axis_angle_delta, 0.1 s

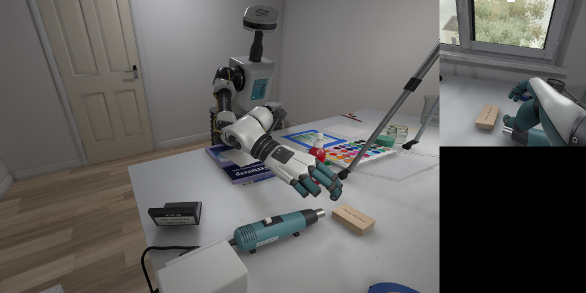R 786 -332 836, 43 50 -75, 90 -19 40, 38, tips 15 20 124, 24 73 125, 7 73 125, -10 41 66, -21 39 59. Camera 1019 -703 1108, -82 42 -39, 47 88 -4

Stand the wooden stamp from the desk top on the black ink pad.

position: 0.3 0.9 -0.1; rotation: -0.42 0.88 0.20 2.6; gripper: 4.7; thumb: 0.0 -0.5 0.0; index: 0.0 0.6 0.0; middle: 0.0 0.5 0.0; ring: 0.0 0.0 0.0; little: 0.0 0.0 0.0
